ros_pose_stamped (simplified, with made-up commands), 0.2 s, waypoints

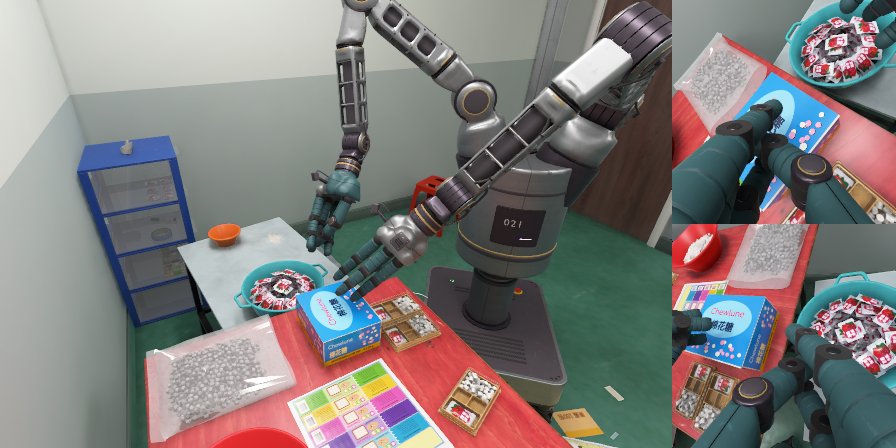R 421 -596 262, 69 -11 -71, -49 -80 -35, 0, tips 0 32 225, 37 15 249, 0 52 253, -37 14 249. L 572 -458 249, 23 -66 -71, -92 9 -38, 0, tips 0 -36 223, 37 -14 249, 0 -56 252, -37 -14 249. Camera 1384 -267 890, -84 -25 -49, -28 96 -1
right_pose: {position: {x: 0.4210, y: -0.5961, z: 0.2617}, orientation: {x: -0.872, y: 0.309, z: -0.374, w: 0.068}}
right_gripper: {position: 0.0000}
right_thumb: {thumb_x: 0.0000, thumb_y: 0.0321, thumb_z: 0.2247}
right_index: {index_x: 0.0368, index_y: 0.0146, index_z: 0.2489}
right_middle: {middle_x: 0.0000, middle_y: 0.0522, middle_z: 0.2526}
right_ring: {ring_x: -0.0368, ring_y: 0.0143, ring_z: 0.2487}
left_pose: {position: {x: 0.5722, y: -0.4577, z: 0.2493}, orientation: {x: 0.571, y: -0.728, z: 0.358, w: 0.125}}
left_gripper: {position: 0.0000}
left_thumb: {thumb_x: 0.0000, thumb_y: -0.0355, thumb_z: 0.2229}
left_index: {index_x: 0.0368, index_y: -0.0143, index_z: 0.2488}
left_middle: {middle_x: 0.0000, middle_y: -0.0558, middle_z: 0.2523}
left_ring: {ring_x: -0.0368, ring_y: -0.0144, ring_z: 0.2489}

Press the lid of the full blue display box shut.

right_pose: {position: {x: 0.4207, y: -0.5963, z: 0.2615}, orientation: {x: -0.872, y: 0.309, z: -0.374, w: 0.068}}
right_thumb: {thumb_x: 0.0000, thumb_y: 0.0571, thumb_z: 0.2017}
right_index: {index_x: 0.0369, index_y: 0.0139, index_z: 0.2486}
right_middle: {middle_x: 0.0000, middle_y: 0.0242, middle_z: 0.2507}
right_ring: {ring_x: -0.0369, ring_y: 0.0144, ring_z: 0.2488}
left_pose: {position: {x: 0.5694, y: -0.4480, z: 0.2793}, orientation: {x: 0.571, y: -0.729, z: 0.357, w: 0.125}}
left_thumb: {thumb_x: 0.0000, thumb_y: -0.0585, thumb_z: 0.2029}
left_middle: {middle_x: 0.0000, middle_y: -0.0278, middle_z: 0.2503}
left_ring: {ring_x: -0.0369, ring_y: -0.0148, ring_z: 0.2488}
